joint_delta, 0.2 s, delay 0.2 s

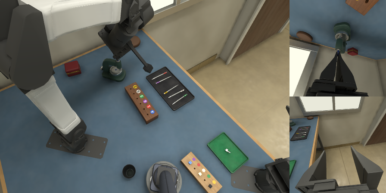R joints -65 1 143 59 22 55, 281 -368 879, 78 52 -34, 60 -78 18, 75. L joints 26 3 106 66 127 82, 360 228 872, 33 51 -79, -84 54 -1, 4. Camera -71 34 1349, 51 11 -85, 20 -98 -1

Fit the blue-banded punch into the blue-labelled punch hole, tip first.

L500499454547501498498
